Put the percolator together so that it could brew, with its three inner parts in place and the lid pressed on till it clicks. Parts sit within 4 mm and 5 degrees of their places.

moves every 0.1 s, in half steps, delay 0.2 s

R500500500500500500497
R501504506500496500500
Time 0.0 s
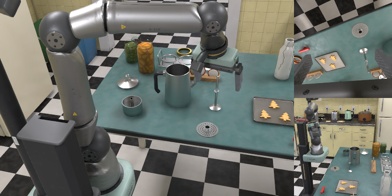C537 R546622429519596522416504555110e444569416

R502510518498490502493
R505518536494474504500
R509528553490456505493
R509534563486442505500
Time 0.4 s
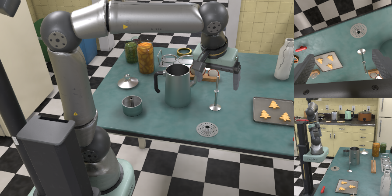C537 R546624432516596522413504549100e445569416

R508534568484434503494
R507532564484430503500
R507530558484428501494
R509530553484428497500
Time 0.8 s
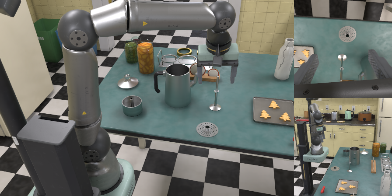C537 R547631445504599516400504506087e455569418

R509526553484428495494
R510524553483428493500
R512524551485428491494
R512524551487428489500
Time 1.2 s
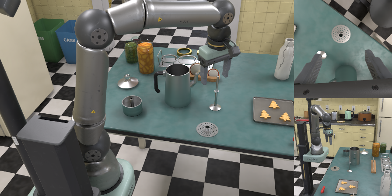C537 R549637458500600504413502452075e464571421

R512524551489428487494
R513524555491428485500
R513522557493428485494
R513524559495428482500
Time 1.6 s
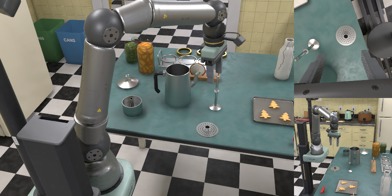C537 R552642469509600497452502412063e469572425

R515526561497428482493e510502501
R515526565498428482500
R518530567502428482493
R514536571505432484500
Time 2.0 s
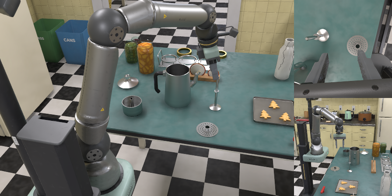C537 R555648483523597502506501400050e471573427

R516540567505440486497
R514538553505454490500
R510530529503472494500
R505518514502486498500
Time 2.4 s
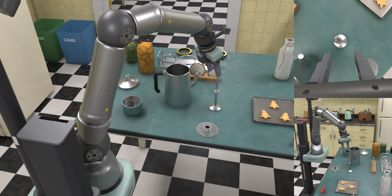C537 R558656497529594518552500414040e476574428

hold
hold
R500500500
R504510502
R508520503
